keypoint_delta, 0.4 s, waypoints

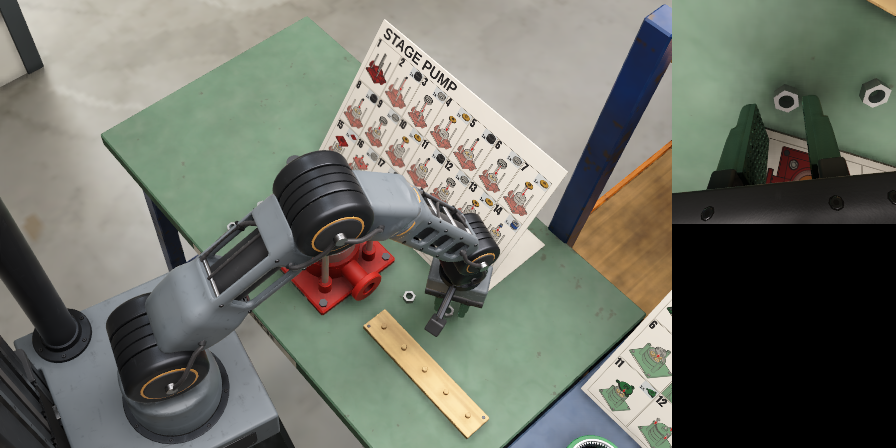R 219 1213 610, 0 100 -1, -96 1 28, 29. Base. Camera 1254, 2 85 53, 100 -2 0

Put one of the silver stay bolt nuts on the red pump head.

R497526498499501497501501503 B500500500
